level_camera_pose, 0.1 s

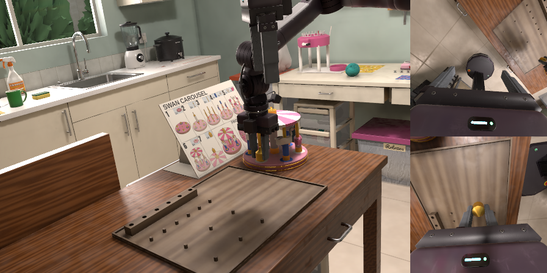R 105 427 1082, 0 100 0, 73 0 -68, 27. L 81 107 634, 0 100 0, -1 0 100, 110. Base. Camera 586, -4 31 95, 99 13 0
R526607520500600500573500432027 L520527409500600500499500600110 B500500500

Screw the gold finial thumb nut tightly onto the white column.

R529602533500600500572500431018
